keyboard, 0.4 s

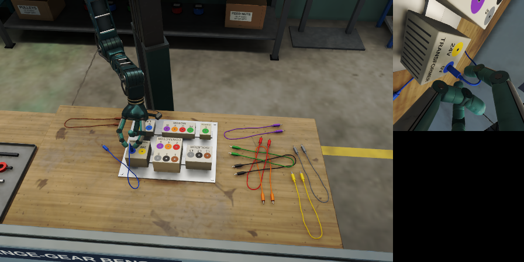R -240 923 694, -10 55 -83, -10 -83 -54, 30, tips 0 29 105, 17 10 152, -17 10 152. Base. Camera 1866, 0 77 63, 100 0 0

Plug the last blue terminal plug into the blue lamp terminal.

> d4 r26 w27 x1
